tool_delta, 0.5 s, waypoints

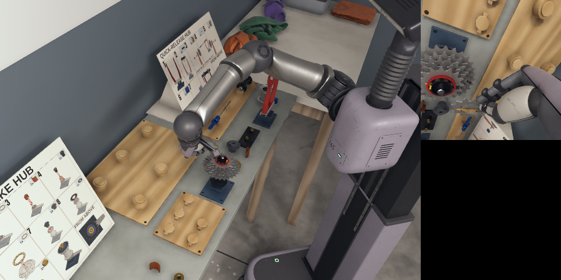R 63 819 909, 59 45 67, -60 80 -1, 0, tips 11 36 103, 20 41 105, 5 49 103, -8 36 47. Base. Camera 1816, 7 66 75, 99 -10 0

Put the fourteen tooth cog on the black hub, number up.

R534491516516532526500t509527484i494483491m500490495r500499501 B500500500
